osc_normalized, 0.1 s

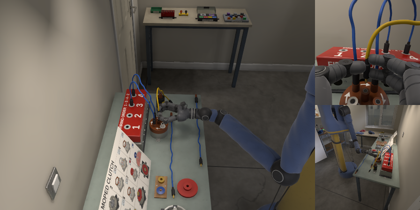R 218 -923 160, 51 -86 -3, -86 -51 0, 3, tips 0 -14 156, 15 10 160, -15 12 160. Base. Camera 1104 -271 1193, -60 -44 -66, -58 81 -1

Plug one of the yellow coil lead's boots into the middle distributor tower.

[0.001, 0.002, 0.002, 0.000, 0.000, 0.000, 1.00, 0.000, 0.000, 0.000, 0.000, 0.000, 0.000, 0.000, 0.000, 0.000, 0.000, 0.000, 0.000]
